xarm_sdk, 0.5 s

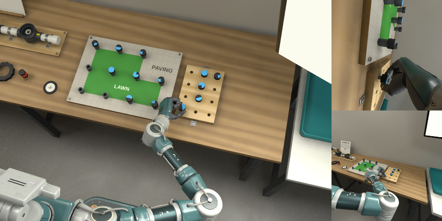R 586 -282 54, 45 -66 -59, 83 56 0, 12, tips 15 28 124, 15 65 125, 7 44 70, -10 40 62, -21 40 57. Base. Camera 85 -434 1489, 31 14 -94, 24 -97 -6
arm.set_servo_cartesian([585.8, -281.6, 53.5, 179.6, 53.6, 123.9])
arm.set_gripper_position(103)
arm.move_thumb(15.1, 27.7, 123.9)
arm.move_index(15.5, 64.8, 125.1)
arm.move_middle(6.6, 43.8, 70.3)
arm.move_ring(-9.9, 40.2, 62.5)
arm.move_little(-20.9, 39.6, 56.8)
base.move(0.0, 0.0, 0.0)

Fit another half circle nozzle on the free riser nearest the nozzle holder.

arm.set_servo_cartesian([584.2, -248.1, 104.0, 179.7, 53.9, 131.3])
arm.set_gripper_position(0)
arm.move_thumb(16.0, 41.0, 120.2)
arm.move_index(17.2, 52.2, 121.2)
arm.move_middle(6.7, 43.9, 65.0)
arm.move_ring(-9.9, 40.6, 58.3)
arm.move_little(-21.3, 40.7, 53.2)
base.move(-0.1, -0.2, 0.0)
